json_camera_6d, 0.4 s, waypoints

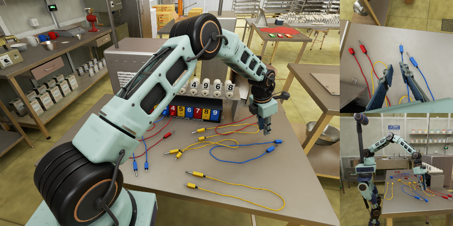R 428 70 781, 37 70 61, 20 58 -79, 25. Base. Camera 1465, -3 -80 -60
{"arm": {"position": [0.428, 0.070, 0.781], "rotation": [0.906, -0.416, -0.077, 0.200, 0.582, -0.788], "gripper": 0.025}, "base": [0.000, 0.000, 0.000]}

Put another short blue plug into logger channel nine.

{"arm": {"position": [0.494, 0.087, 0.768], "rotation": [0.929, -0.317, -0.191, 0.041, 0.602, -0.798], "gripper": 0.025}, "base": [0.000, 0.000, 0.000]}
